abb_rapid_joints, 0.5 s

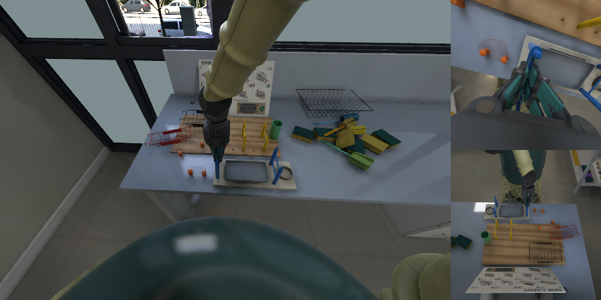R joints 160 -9 39 126 -10 -33 41, 472 97 132, 0 0 -100, 11 -99 0, 5. Torso joints 479. Camera 126 12 574, 64 11 -76, 16 -99 0
MoveAbsJ [159.9,-9.3,38.6,126.0,-9.6,-33.0,41.0], vmax, fine, tool0;
g_MoveTo 4.6;
Set_torso [479.5];

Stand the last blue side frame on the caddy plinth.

MoveAbsJ [159.8,-9.8,38.7,125.9,-9.8,-32.9,40.9], vmax, fine, tool0;
g_MoveTo 0.0;
